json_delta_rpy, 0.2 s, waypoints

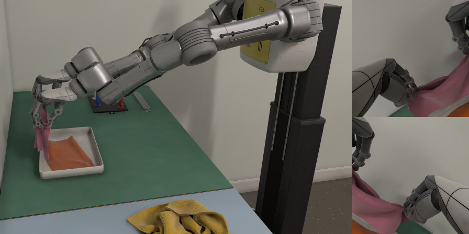R 896 -97 961, 34 0 -94, 94 1 34, 0, tips 17 41 134, 25 55 136, 6 54 135, -11 52 132. L 894 80 961, 34 0 -94, -94 0 -34, 1, tips 17 -43 133, 25 -60 135, 6 -60 135, -11 -56 132. Base. Camera 880 1317 1477, -31 -88 -37, -95 31 5

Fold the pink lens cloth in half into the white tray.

{"right": {"position": {"x": 0.0, "y": -0.5, "z": 0.1}, "thumb": {"thumb_x": 0.0, "thumb_y": 6.2, "thumb_z": -1.9}, "index": {"index_x": -1.0, "index_y": -4.3, "index_z": -1.3}, "middle": {"middle_x": -0.1, "middle_y": -0.9, "middle_z": -0.2}}, "left": {"position": {"x": 0.0, "y": -0.1, "z": 0.1}, "grip": 0.00, "thumb": {"thumb_x": -0.1, "thumb_y": -2.7, "thumb_z": -0.7}, "index": {"index_x": -0.4, "index_y": 2.1, "index_z": -0.7}, "middle": {"middle_x": 0.0, "middle_y": 0.8, "middle_z": -0.8}, "ring": {"ring_x": 0.0, "ring_y": 0.1, "ring_z": 0.0}}}
